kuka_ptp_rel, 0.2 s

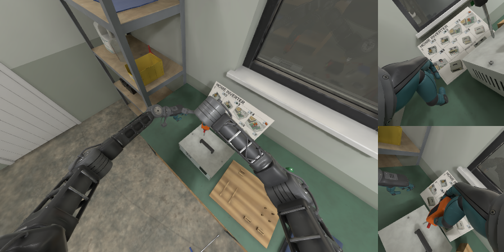R joints 55 11 -55 96 19 -101 62, 577 0 323, 0 1 -100, 99 -15 -1, 36, tips 15 21 124, 20 72 125, 4 72 125, -13 71 122. L joints 47 28 -53 59 94 -35 -52, 695 144 138, 23 -25 -94, -62 71 -34, 14, tips 17 -26 106, 17 -68 107, 6 -43 74, -10 -40 66. Torso joints 478. Base. Head 11 59. Camera 226 13 827, 51 10 -86, 20 -98 0

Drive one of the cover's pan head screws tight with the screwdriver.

R: PTP_REL {A1 5.21, A2 -3.86, A3 -4.78, A4 -6.50, A5 4.08, A6 3.70, A7 1.19}
R: GRIP(20.6)
L: PTP_REL {A1 -0.05, A2 0.05, A3 -0.02, A4 0.09, A5 -0.02, A6 0.02, A7 0.05}
